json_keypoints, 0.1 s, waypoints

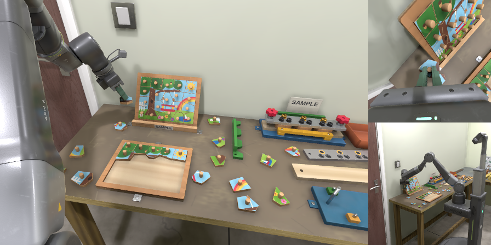R 701 161 922, 30 -28 -91, -69 -72 -1, 11. Base. Camera 27 -186 1331, 79 12 -60, 16 -99 2
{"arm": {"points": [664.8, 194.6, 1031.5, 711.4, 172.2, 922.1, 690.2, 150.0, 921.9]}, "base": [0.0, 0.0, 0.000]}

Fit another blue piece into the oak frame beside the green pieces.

{"arm": {"points": [637.7, 176.1, 1031.5, 673.0, 140.3, 922.1, 656.2, 129.4, 922.0]}, "base": [0.3, 0.0, 0.000]}
